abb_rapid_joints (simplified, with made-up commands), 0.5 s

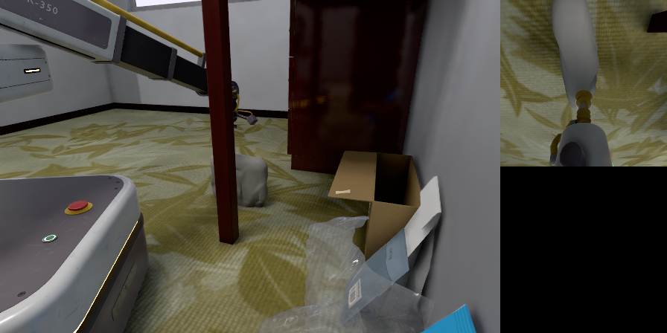R joints -50 68 127 131 0 -68 65, 485 526 206, 0 -1 -100, -25 -97 1, 40. Torso joints 175. Camera 509 -476 526, 4 93 -36, 100 -6 -3
MoveAbsJ [-50.4,68.0,126.6,130.6,0.0,-68.5,64.7], v10, fine, tool0;
g_MoveTo 40.0;
Set_torso [175.3];

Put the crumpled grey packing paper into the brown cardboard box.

MoveAbsJ [-50.4,67.7,130.4,134.4,-0.2,-67.8,65.9], v40, fine, tool0;
